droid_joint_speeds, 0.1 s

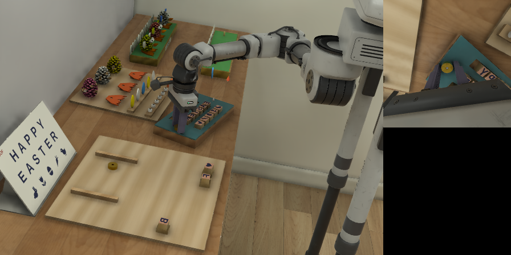R joints 80 85 -95 123 -97 89 12, 623 -126 845, 0 0 -100, 53 -85 0, 32. Torso joints 633. Base. Camera 466 1363 1661, 7 -88 -48, -98 -15 13

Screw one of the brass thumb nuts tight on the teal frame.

[-0.01, 0.11, -0.06, 0.00, 0.06, -0.12, -2.03, 0.71, 0.000, 0.000, 0.000, 0.00]
